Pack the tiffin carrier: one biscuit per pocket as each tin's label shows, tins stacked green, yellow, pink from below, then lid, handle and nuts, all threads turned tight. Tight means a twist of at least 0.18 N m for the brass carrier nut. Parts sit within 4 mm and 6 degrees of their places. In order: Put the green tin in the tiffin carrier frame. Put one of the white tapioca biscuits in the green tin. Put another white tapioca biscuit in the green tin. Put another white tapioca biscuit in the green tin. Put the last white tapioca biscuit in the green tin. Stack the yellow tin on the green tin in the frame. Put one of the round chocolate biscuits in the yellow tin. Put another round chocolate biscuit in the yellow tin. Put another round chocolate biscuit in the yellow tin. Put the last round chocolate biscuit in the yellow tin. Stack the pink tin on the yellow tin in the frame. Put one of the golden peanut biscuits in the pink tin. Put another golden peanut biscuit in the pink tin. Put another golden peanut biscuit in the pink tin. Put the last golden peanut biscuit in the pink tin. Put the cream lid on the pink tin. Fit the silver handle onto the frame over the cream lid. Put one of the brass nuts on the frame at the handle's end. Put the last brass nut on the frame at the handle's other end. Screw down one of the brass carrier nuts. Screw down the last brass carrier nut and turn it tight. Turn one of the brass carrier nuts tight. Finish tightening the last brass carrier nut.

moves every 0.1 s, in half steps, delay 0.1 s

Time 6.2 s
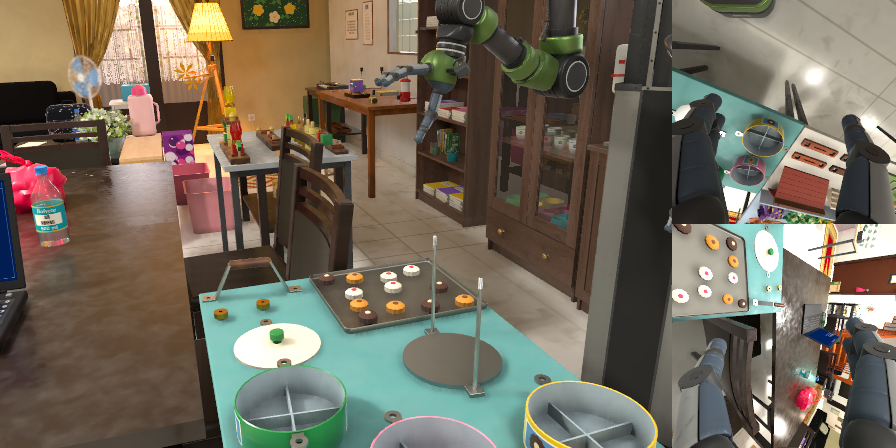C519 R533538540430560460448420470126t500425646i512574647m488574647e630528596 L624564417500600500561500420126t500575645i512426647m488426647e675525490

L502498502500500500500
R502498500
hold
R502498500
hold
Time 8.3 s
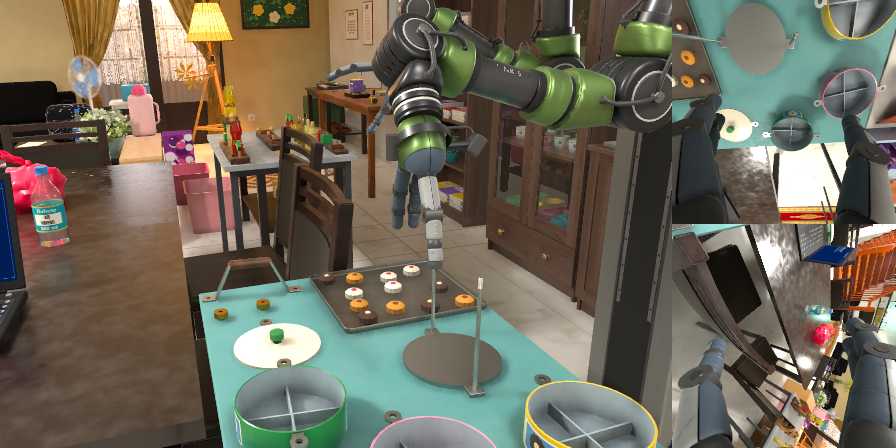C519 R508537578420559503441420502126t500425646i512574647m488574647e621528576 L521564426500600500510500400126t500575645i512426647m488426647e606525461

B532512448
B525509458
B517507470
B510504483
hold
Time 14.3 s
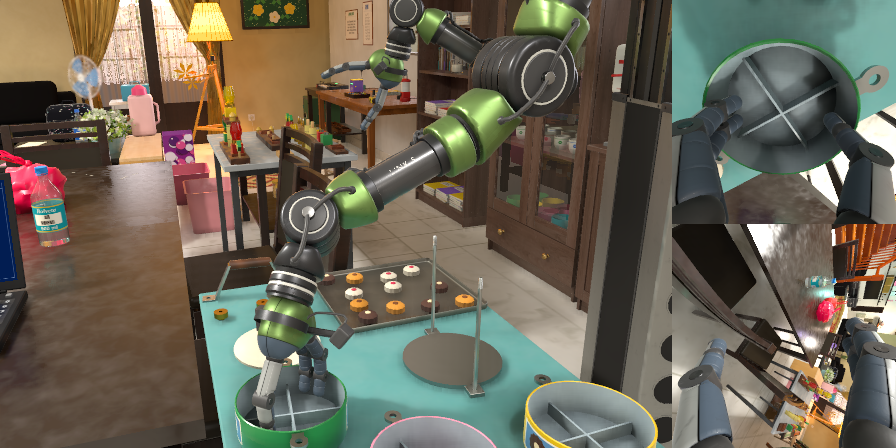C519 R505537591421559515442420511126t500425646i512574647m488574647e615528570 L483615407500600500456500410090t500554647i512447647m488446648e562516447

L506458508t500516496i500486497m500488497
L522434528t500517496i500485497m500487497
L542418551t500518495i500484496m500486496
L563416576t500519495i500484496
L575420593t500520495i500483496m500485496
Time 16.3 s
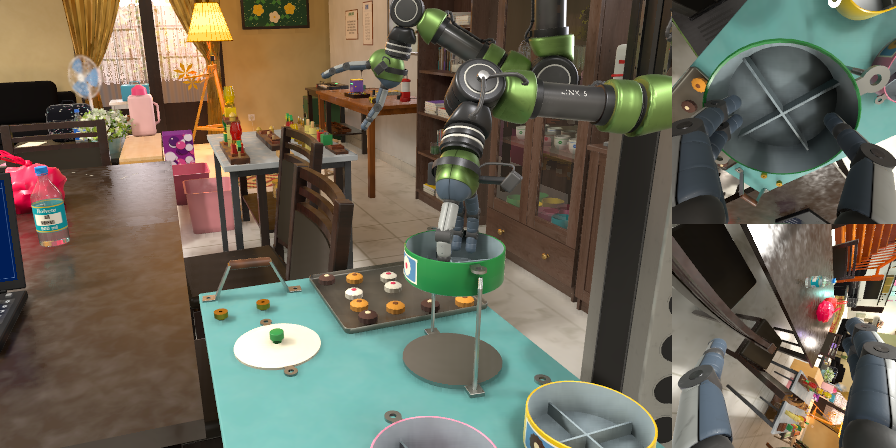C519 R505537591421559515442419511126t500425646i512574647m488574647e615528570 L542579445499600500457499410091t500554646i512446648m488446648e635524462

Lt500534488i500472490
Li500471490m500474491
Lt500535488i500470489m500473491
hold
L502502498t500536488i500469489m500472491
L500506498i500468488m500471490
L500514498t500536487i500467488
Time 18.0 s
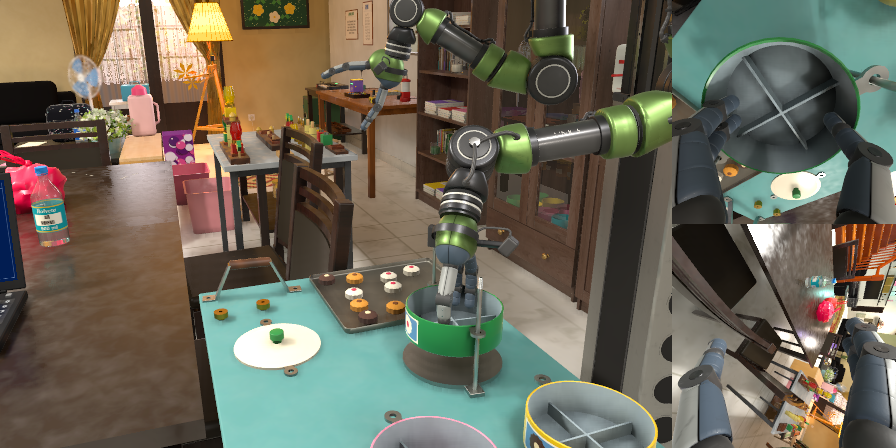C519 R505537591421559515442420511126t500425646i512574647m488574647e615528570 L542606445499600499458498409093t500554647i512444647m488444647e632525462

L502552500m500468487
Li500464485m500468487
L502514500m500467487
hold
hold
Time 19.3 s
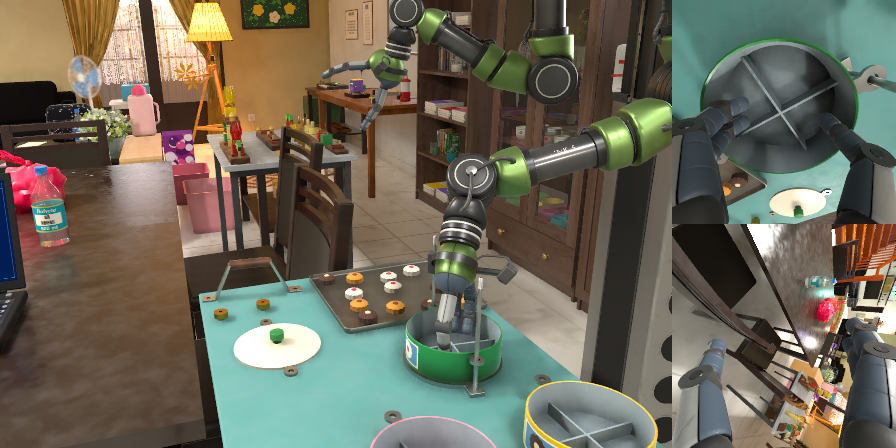C519 R505537591421559515442420511126t500425646i512574647m488574647e615528570 L542613445499600499458498409070t500546644i512459646m488459646e630526462

Li500490501m500491501
hold
Lm500497500
Li500498500
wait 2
L502482500
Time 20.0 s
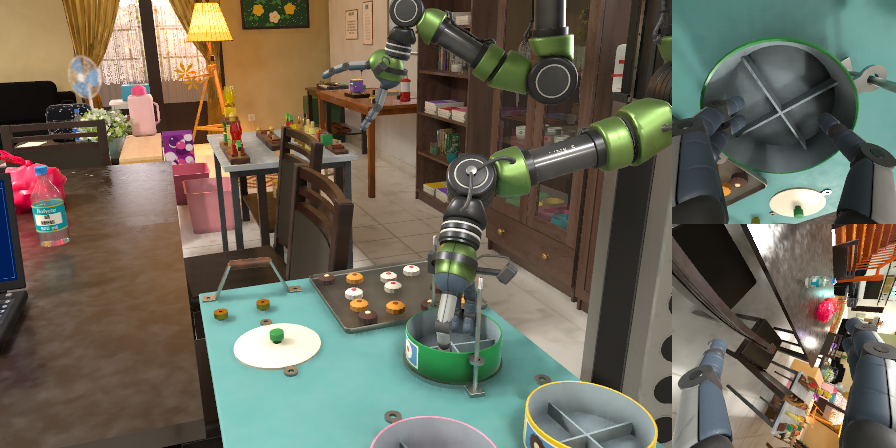C519 R505537591421559515442420511126t500425646i512574647m488574647e615528570 L542613445499600499458498409079t500546644i512449647m488450647e630526462

L502464500
L504440501
L510426502
L531428507
L557438513
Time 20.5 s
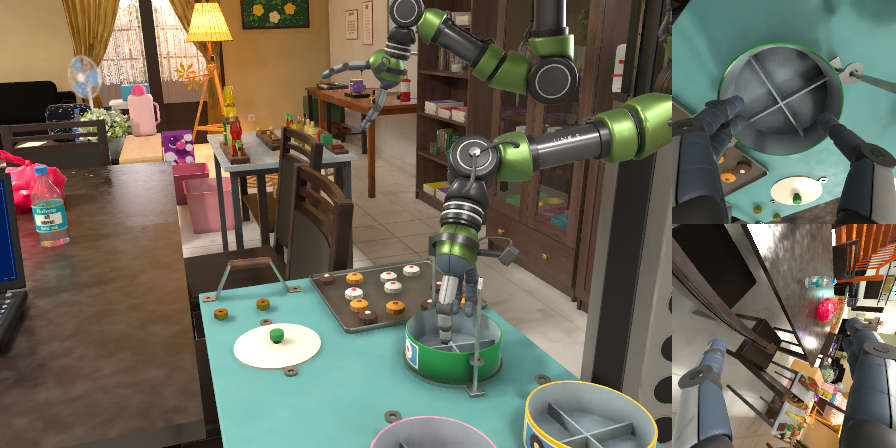C519 R505537591421559515442420511126t500425646i512574647m488574647e615528570 L543603445499600499458498409079t500546644i512449647m488450647e634524462

L583454521
L603468526
L607484526
L599498523
L572514516
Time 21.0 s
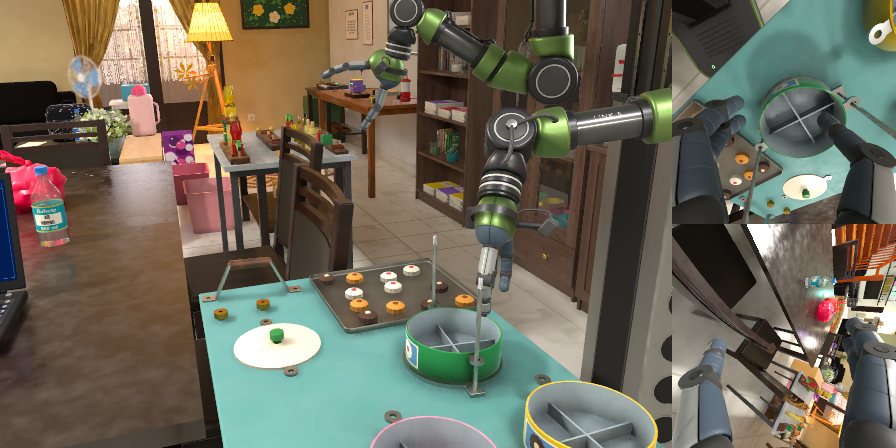C519 R506537591421559515442419511126t500425646i512574647m488574647e615528570 L560597450499600498458498409079t500546644i512449647m488450647e651517456

L547524511
L523524505
hold
hold
hold
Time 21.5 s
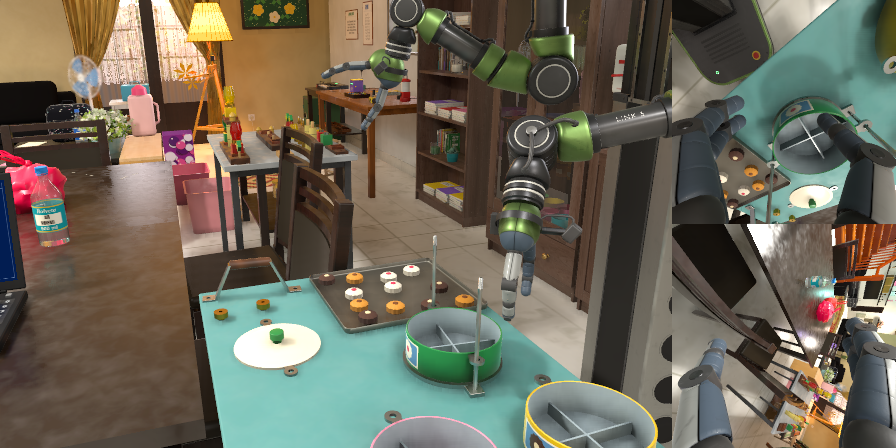C519 R505537591421559515442420511126t500425646i512574647m488574647e615528570 L566600451499600499458498409079t500546644i512449647m488450647e654515453

hold
hold
B500497500
B501489500
B502476501
B503463501
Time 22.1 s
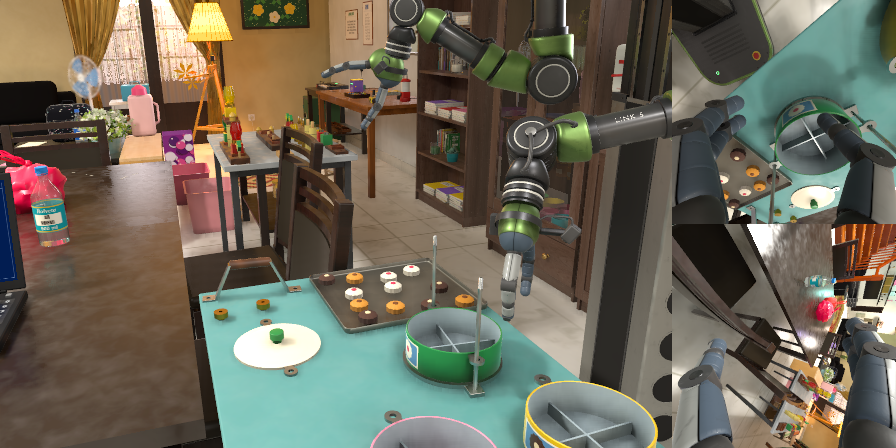C519 R505537594421559516442419511126t500425646i512574647m488574647e615528574 L566601454499600499458499409079t500546644i512449647m488450647e653515457

R499504514 B504453502
B504445502
B505440502
B505438502
B505439502
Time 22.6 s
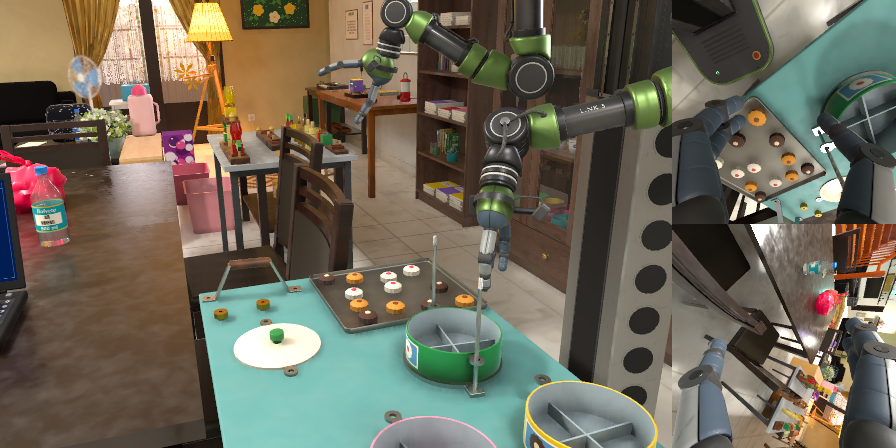C519 R502538621421559515442420511126t500425646i512574647m488574647e612528596 L563600481499600499458498409079t500546644i512449647m488450647e651515478

B504443502
B504449501
B504458501
B503468501
B501481501
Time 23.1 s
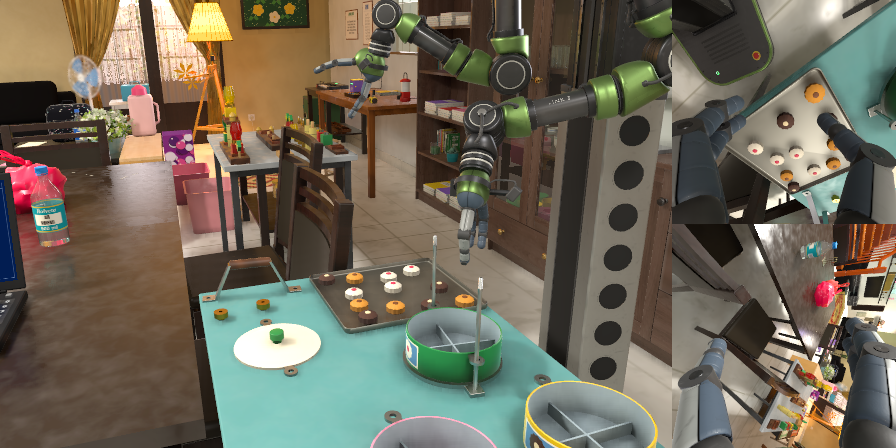C519 R498538648421559514442420511126t500425646i512574647m488574647e608528627 L561600509499600498459498409079t500546644i512449647m488450647e648515511

hold
hold
hold
hold
hold
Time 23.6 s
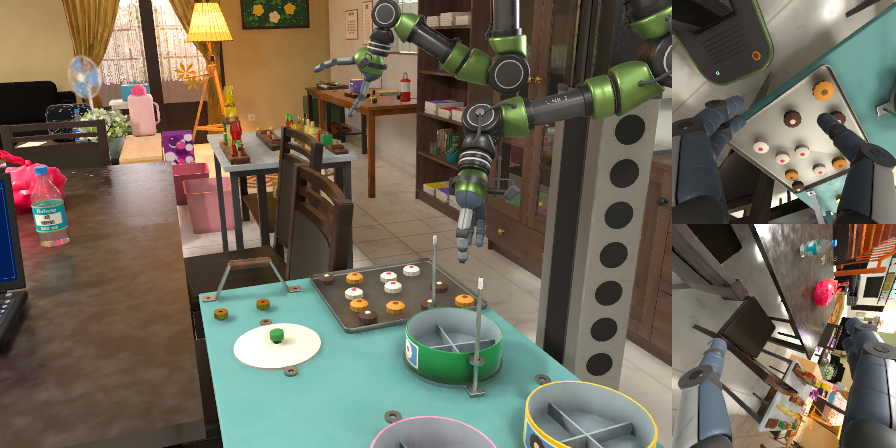C519 R499537648421559514442419510126t500425646i512574647m488574647e608528629 L561601509499600499459499409079t500546644i512449647m488450647e649515512

hold
hold
hold
hold
hold
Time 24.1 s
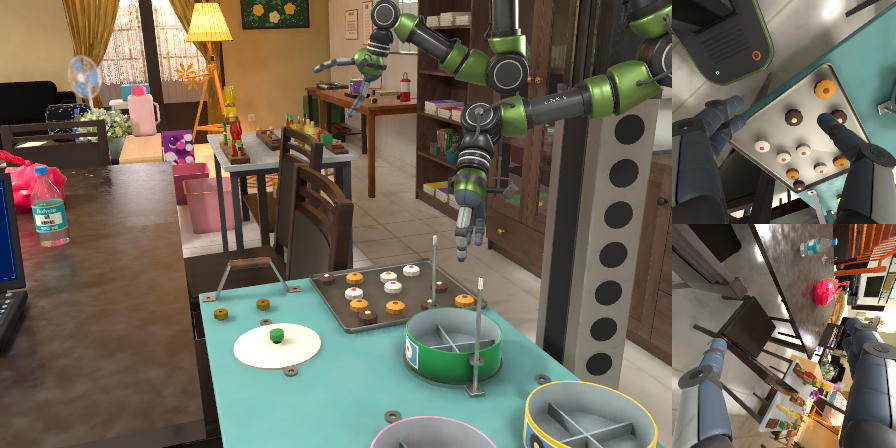C519 R498537649421559514442420511126t500425646i512574647m488574647e608528629 L561600510499600499459498409079t500546644i512449647m488450647e648515512

L488498509498500498500t500493501i500506500m500505500
L470496524497500495500t500487501i500512500m500512500
L445494545494500490500t500487501i500512500
L425496561489498485500t500494501i500512500m500512500
L407500575486498480500t500495500i500512500m500512500
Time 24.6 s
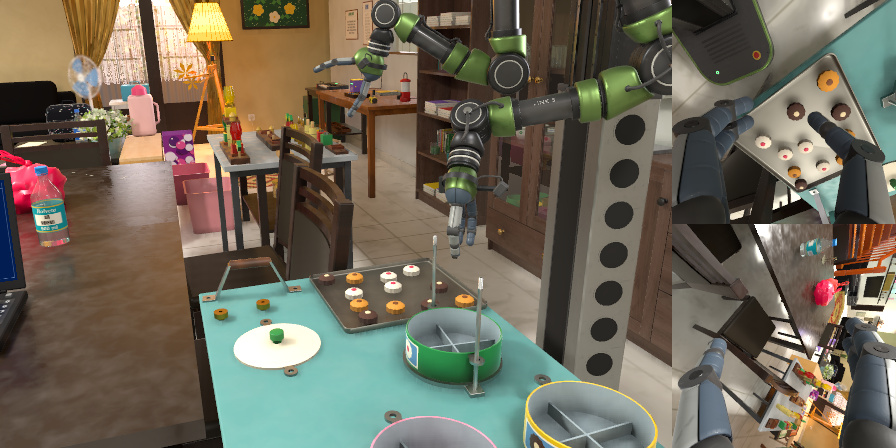C519 R498537649421559514442419511126t500425646i512574647m488574647e608528629 L555600514503600496459497409054t500533646i512462647m488462647e639520509

L399508582485496478500t500495499i500503500m500503500
L404524579486496478500t500482496i500510498m500510498
L414538571488498481500t500498500i500502500m500502500
L439546552489498485500t500491498i500511498m500511498
L464546533492498490500t500508502i500500501m500500501
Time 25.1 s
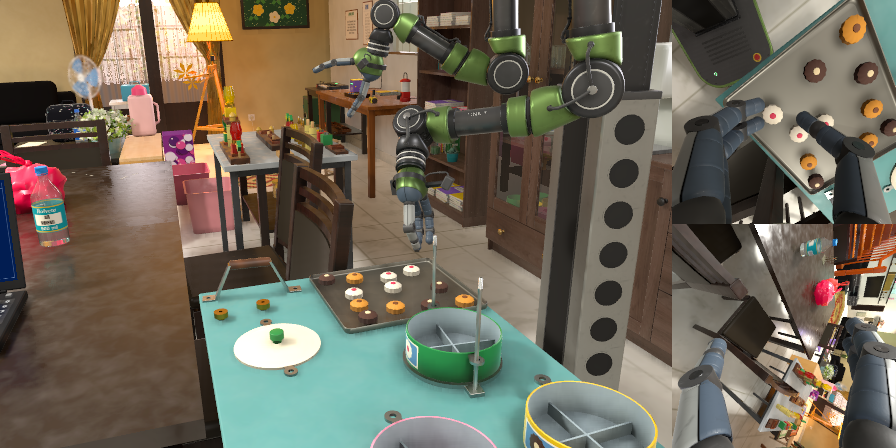C519 R498538649421559514441420511126t500425646i512574647m488574647e608528629 L537605528516598487460494409034t500523644i512472646m488472646e611528516

L484534515
L495520505498500498500
hold
hold
hold
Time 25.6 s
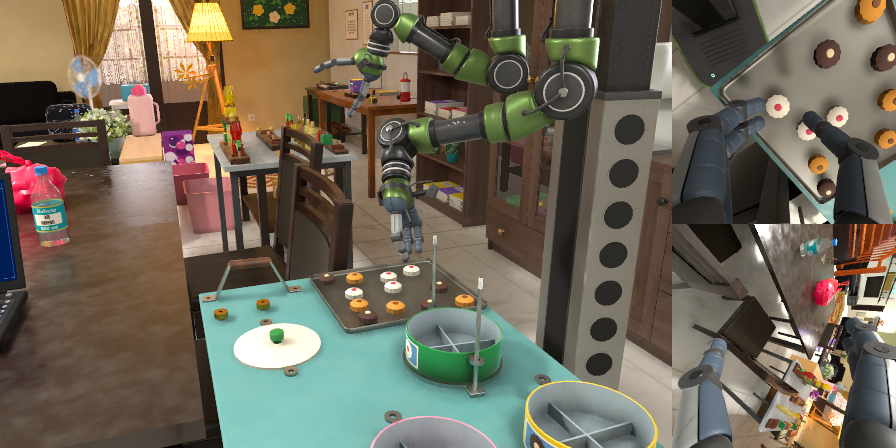C519 R498537649421559514442420511126t500425646i512574647m488574647e608528629 L535609530519597485460494409041t500530646i512471647m488471647e605528519

hold
L502498500t500491500i500496500m500513501
Lm500522493
Lm500522493
Lm500521491
Lm500520489
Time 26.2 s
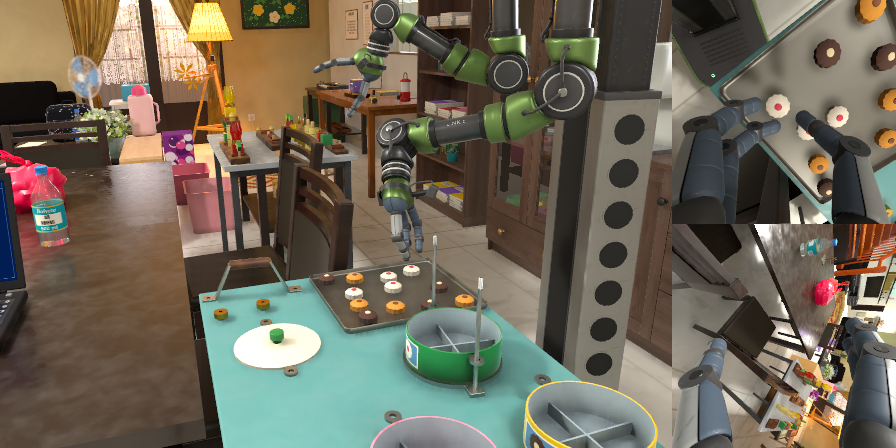C519 R498537649421559514442420511126t500425646i512574647m488574647e608528629 L535609530519597485460494409022t500521646i512468647m488495641e605528519

Lm500519488
Lm500517486
Lm500514487
Lm500509489
Lm500505490
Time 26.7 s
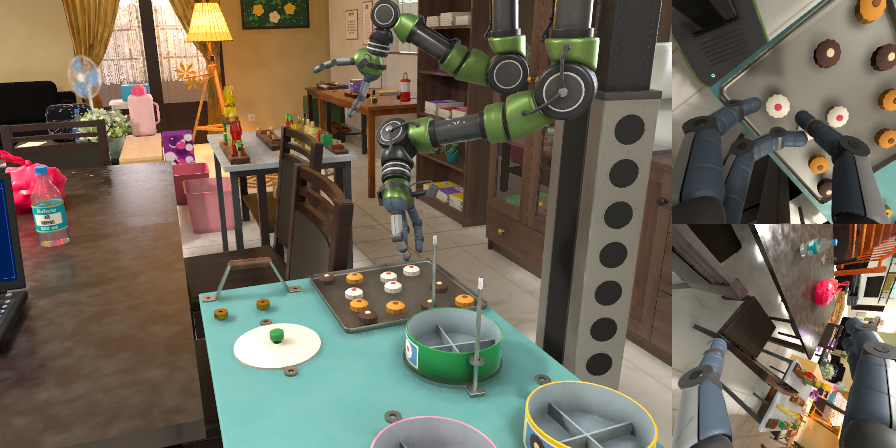C519 R498538649421559514442420511126t500425646i512574647m488574647e608528629 L535609530519597485460494409010t500521646i512468647m488519622e605528519

Lm500503492
Lm500503491
Lm500502492
Lm500502492
Lm500501492
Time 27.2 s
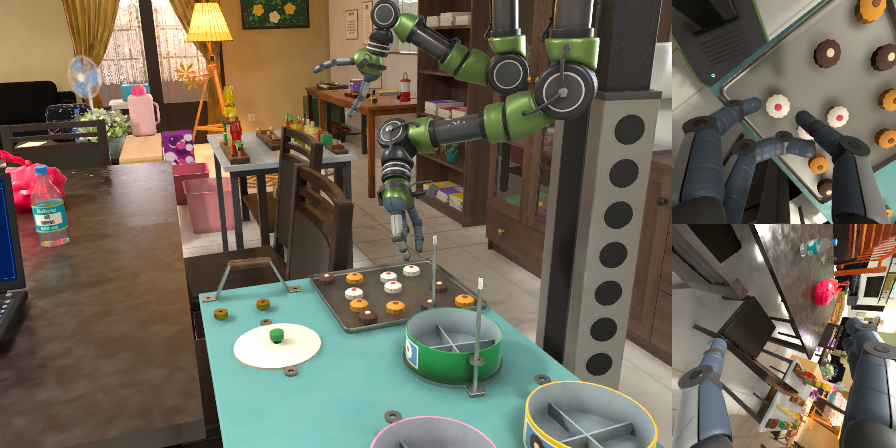C519 R498537649421559514442420511126t500425646i512574647m488574647e608528629 L535609530519597485460494409009t500521646i512468647m488522611e605528519

Lm500500492
Lm500500493
Lm500499493
Lm500499495
hold
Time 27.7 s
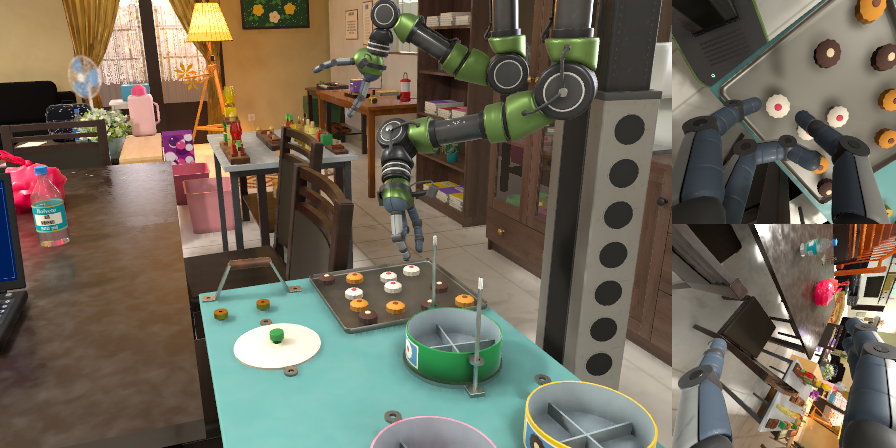C519 R498537649421559514442420511126t500425646i512574647m488574647e608528629 L535609530519597485460494409009t500521646i512468647m488522598e605528519

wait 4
L502516498
L502532498
L502546498
L502550500
L503542503
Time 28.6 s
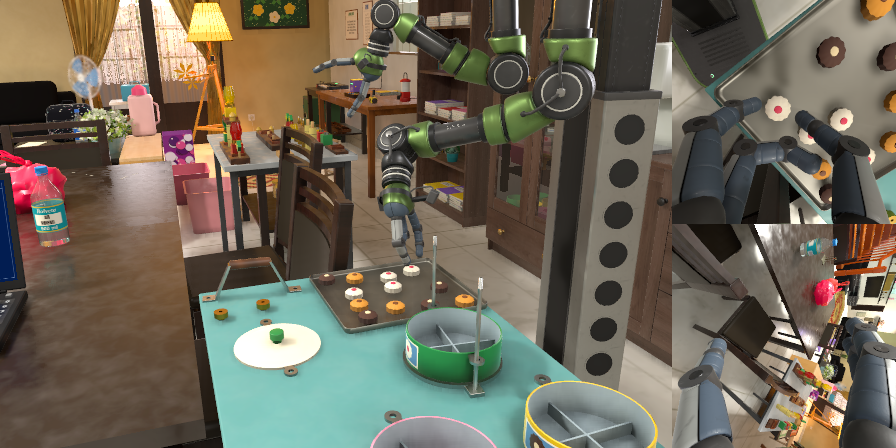C519 R498537649421559514442420511126t500425646i512574647m488574647e608528629 L535614530519597485460494409009t500521646i512468647m488522598e603529520

L505530503
L505518503
hold
hold
Li500499500
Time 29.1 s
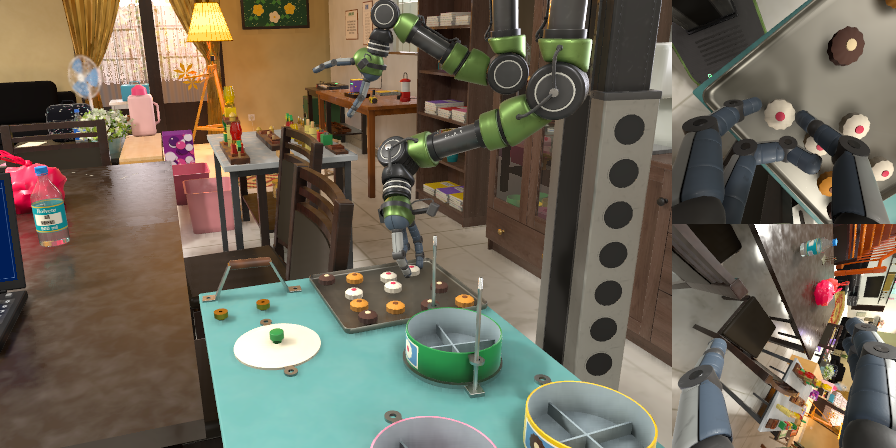C519 R498537649421559514442420511126t500425646i512574647m488574647e608528629 L535619530519597485460494409009t500521646i512468647m488522598e602529520

Li500498500
Li500497501
L502500500t500499500i500496501
Lt500499499i500495501
L503498503i500494501
Li500494501
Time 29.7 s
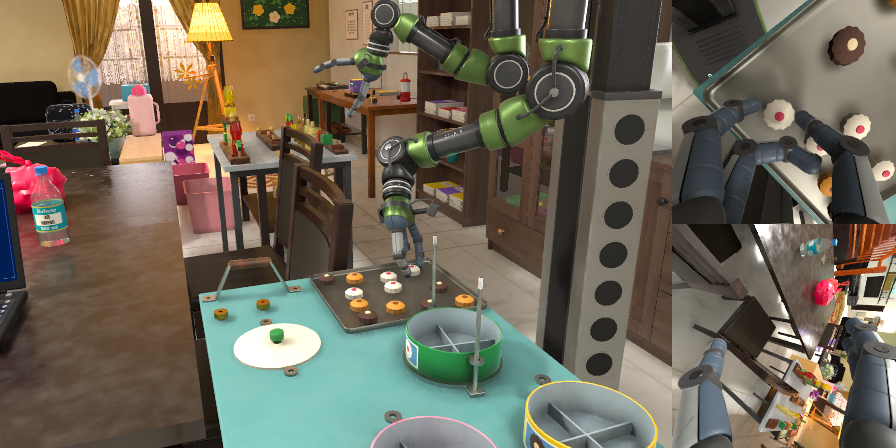C519 R498538649421559514442420511126t500425646i512574647m488574647e608528629 L535619530519597485460494409008t500520645i512467647m488522598e602529520

L503498503500500500500t500501501
Lt500501501i500497501
Li500500499
Li500503499
Li500505499
Li500507500
Li500504501
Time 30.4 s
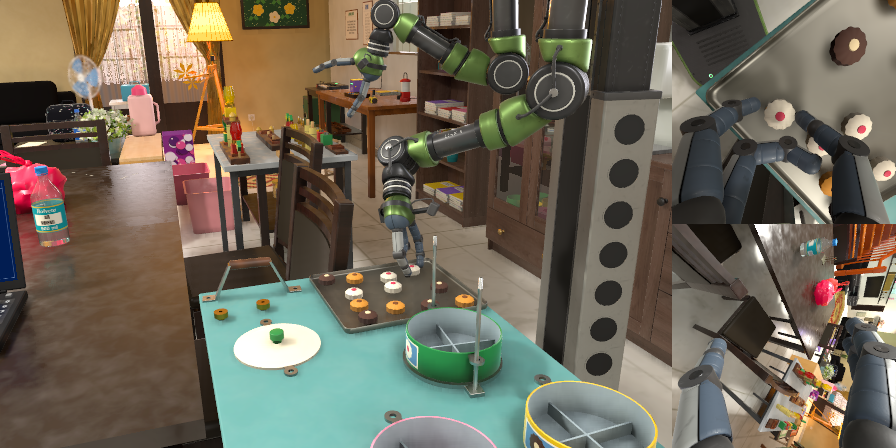C519 R498537649421559514442420511126t500425646i512574647m488574647e608528629 L536619531519597485460494409009t500521646i512469646m488522598e602529520

Li500504501
Li500504501
Li500505501
Li500506500
Li500506500
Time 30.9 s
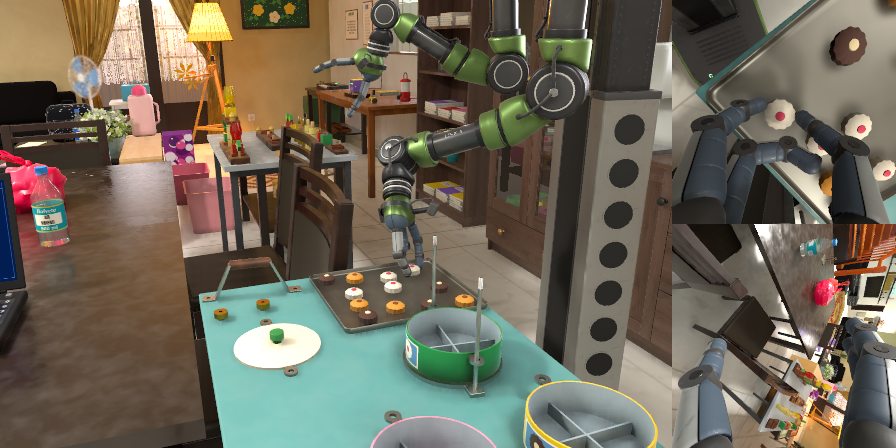C519 R498537649421559514442420511126t500425646i512574647m488574647e608528629 L536619531519597485460494409006t500521646i512474648m488522598e602529520

Li500506499
Lt500499499
Lt500498499i500505499
Lt500496498
hold
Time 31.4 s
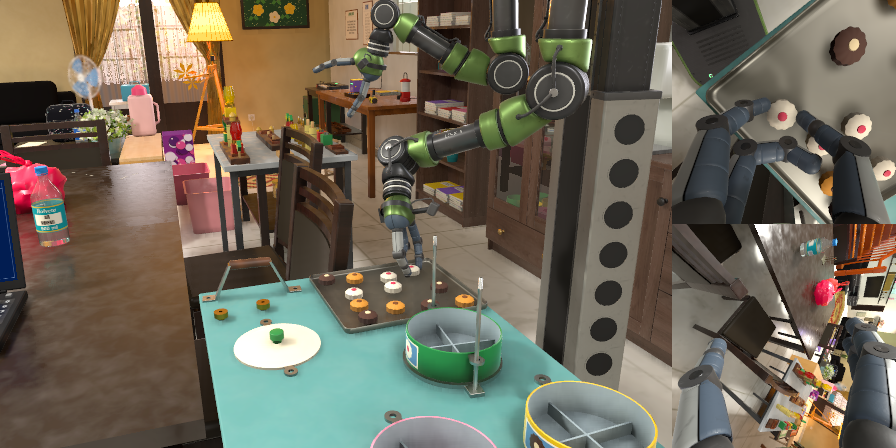C519 R498537649421559514442420511126t500425646i512574647m488574647e608528629 L536619531519597485460494409005t500521645i512477648m488522598e602529520

Lt500495499
hold
hold
L502482498
L506462493
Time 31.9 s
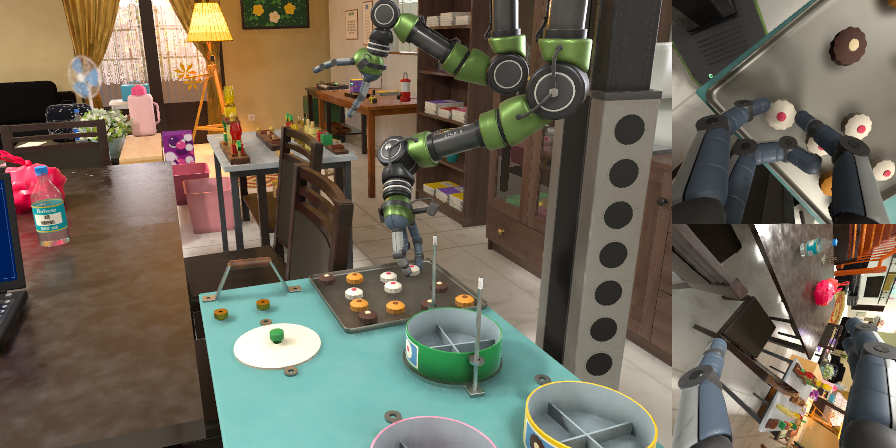C519 R498537649421559514442420511126t500425646i512574647m488574647e608528629 L536618531519597485460494409004t500520645i512477648m488522598e602529520

L514440473
L527430447
L537428418500496500500
L546430398500492500500
L551436384500488500500
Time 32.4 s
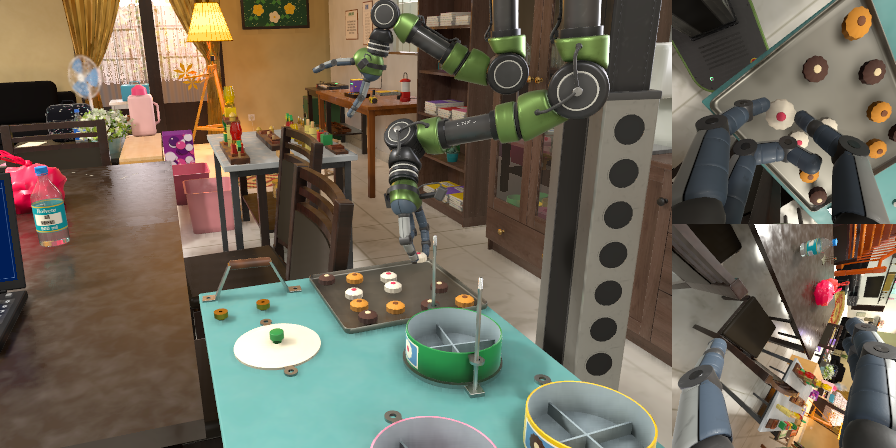C519 R498537649421559514442420511126t500425646i512574647m488574647e608528629 L540606521519597486461494408004t500520645i512477648m488522598e613528516

L553442377498486500500
L552450372498484500500
L548456369498484500500
L541464366498484500500
L534470362498488500500
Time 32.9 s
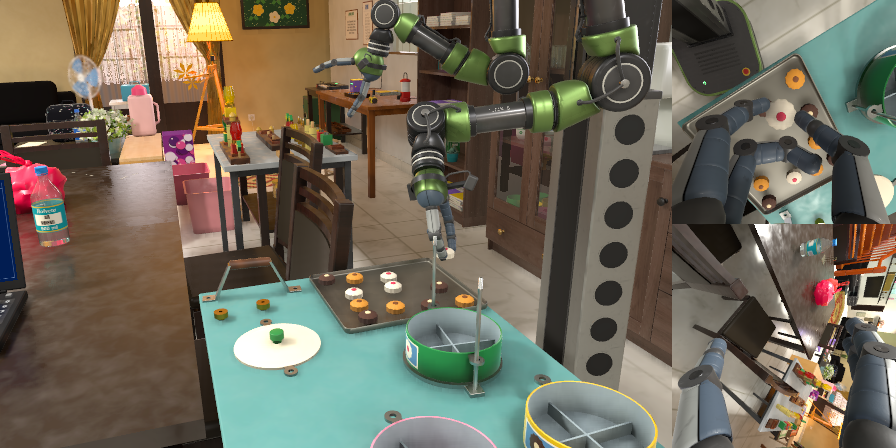C519 R498537649421559514442420511126t500425646i512574647m488574647e608528629 L549597497521597488471495405004t500520645i512477648m488522598e627525521

L526478358
L516486356
L507494354498504502500
L499502352498510502500
L493510353498516502500
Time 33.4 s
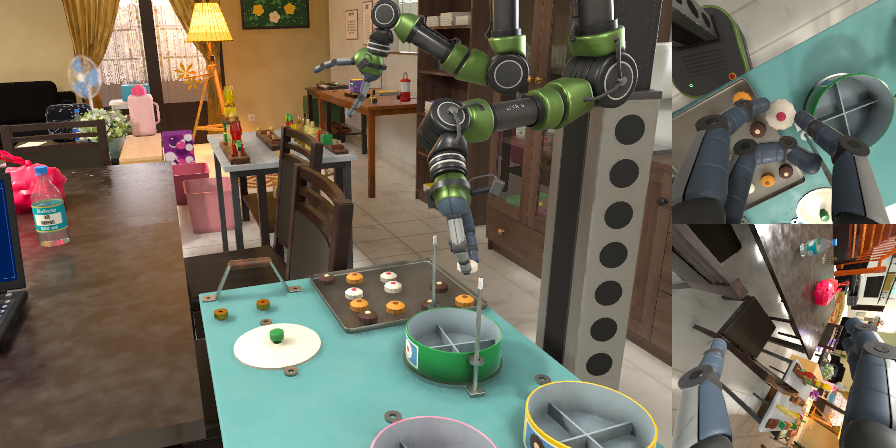C519 R498537649421559514442420511126t500425646i512574647m488574647e608528629 L552594470521597489472495404004t500520645i512477648m488522598e622526531

L488516354496518499500
L485526359496520499500
L487534370498520500500
L489540397498518502500
L492540428498514502500
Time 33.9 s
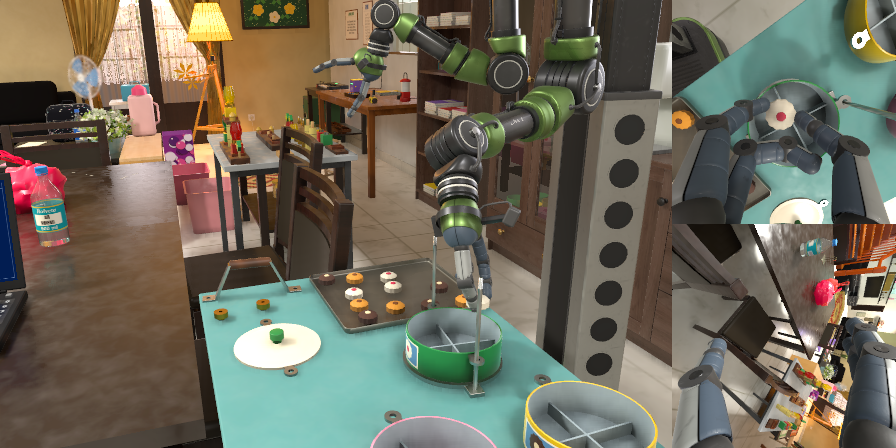C519 R498537649421559514442420510126t500425646i512574647m488574647e608528629 L550599444520597486461495408004t500520645i512477648m488522598e607528526

L496530462
L500518484
hold
hold
hold
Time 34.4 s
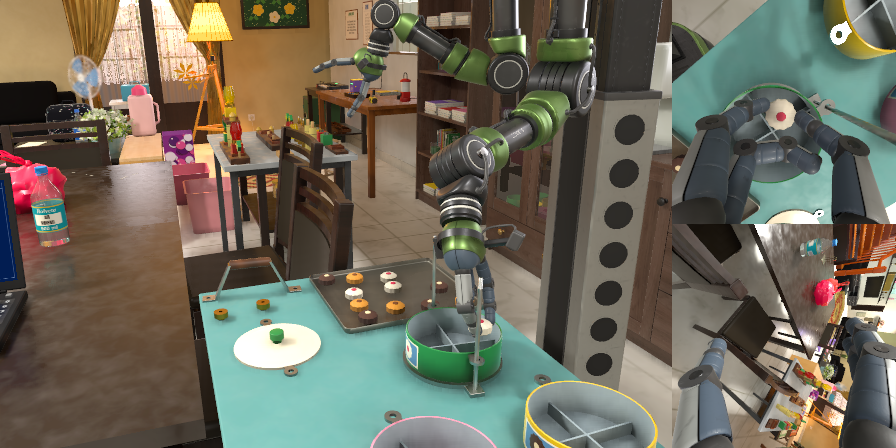C519 R498537649421559514442420511126t500425646i512574647m488574647e608528629 L550603439519597484458494410004t500520645i512477648m488522598e604528524

hold
L502512500500502500500
L502528498
L502548498
L502560500
L502558500
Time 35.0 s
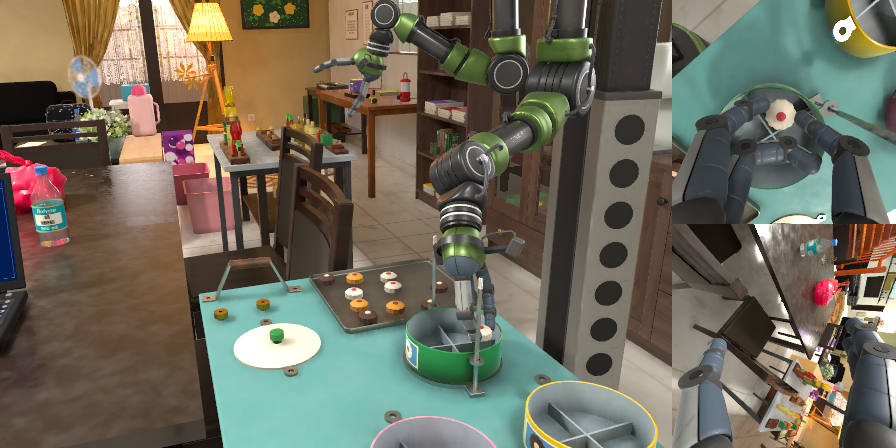C519 R498537649421559514442420510126t500425646i512574647m488574647e608528629 L550608439519597484457494410004t500520645i512477648m488522598e603528523

L502548500
L502532502
hold
hold
hold
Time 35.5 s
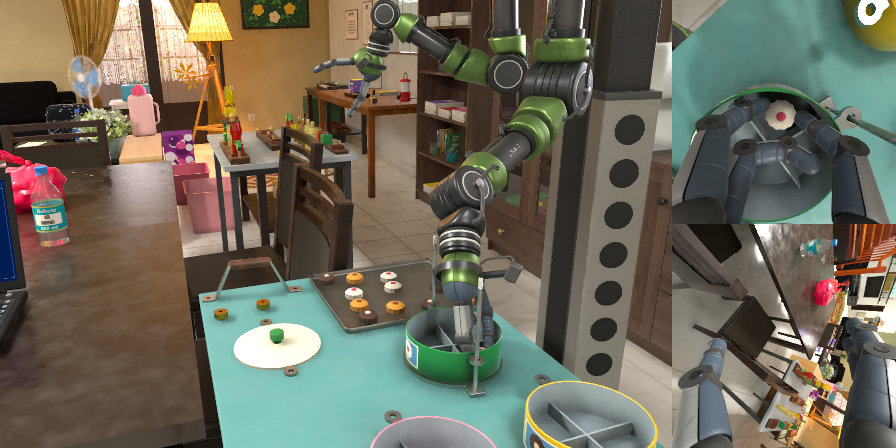C519 R498537649421559514442420510126t500425646i512574647m488574647e608528629 L550616439519597484457494410004t500520645i512477648m488522598e602529521

hold
Lt500501500i500495500
Li500494500
Lt500502501i500494500
Lt500501501i500497500
